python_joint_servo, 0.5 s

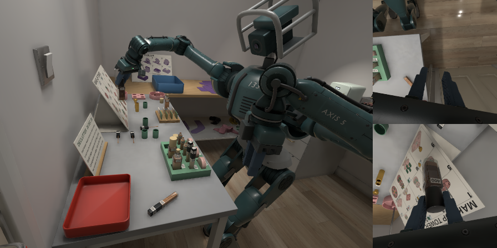R joints 125 45 -119 91 81 -86 88, 567 -340 1062, 37 -40 -84, 73 69 0, 30. L joints 103 81 -76 127 109 -110 29, 310 330 1034, 0 0 -100, 35 94 0, 28. Torso joints 338. Base. Camera 611 609 1305, -36 -83 -43, -93 35 11
right.servo_j([2.190, 0.777, -2.072, 1.583, 1.421, -1.500, 1.534])
right.gripper.move(0.030)
left.servo_j([1.802, 1.414, -1.324, 2.217, 1.903, -1.918, 0.514])
left.gripper.move(0.028)
torso.move(0.338)
base.move(0.000, 0.000, 0.000)

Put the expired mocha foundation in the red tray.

right.gripper.move(0.020)
left.servo_j([1.803, 1.413, -1.323, 2.217, 1.904, -1.918, 0.514])
base.move(0.009, 0.002, -0.018)
